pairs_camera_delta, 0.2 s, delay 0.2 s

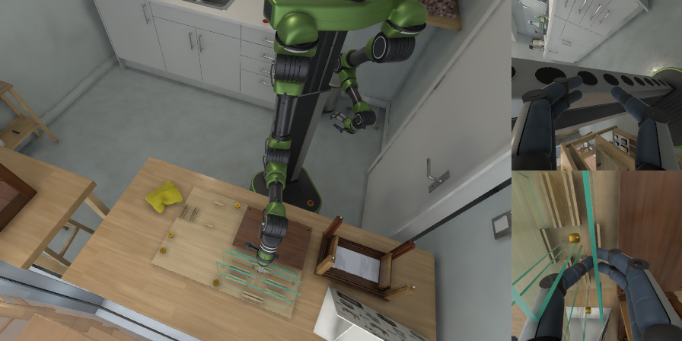R 30 369 1074, -7 55 83, 33 -78 54, 0, tips 0 -9 144, 12 7 146, -12 6 146. L 448 -279 1519, -51 -34 79, 40 72 57, 41, tips 0 30 146, 12 -29 146, -12 -29 147. Base. Camera 2038, 6 -55 -83

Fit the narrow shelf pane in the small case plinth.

R: position x=+0 y=-5 z=-7 rotation rx=+2.6 ry=+1.1 rz=-0.5 thumb thumb_x=+0 thumb_y=+23 thumb_z=-14 index index_x=+0 index_y=-22 index_z=-12 middle middle_x=+0 middle_y=-19 middle_z=-10 | L: position x=+0 y=+0 z=+0 rotation rx=+0.0 ry=+0.0 rz=+0.0 grip=-1 thumb thumb_x=+0 thumb_y=+0 thumb_z=+0 index index_x=+0 index_y=+0 index_z=+0 middle middle_x=+0 middle_y=+0 middle_z=+0 | base forward=+0 left=+0 turn_left=+0.0
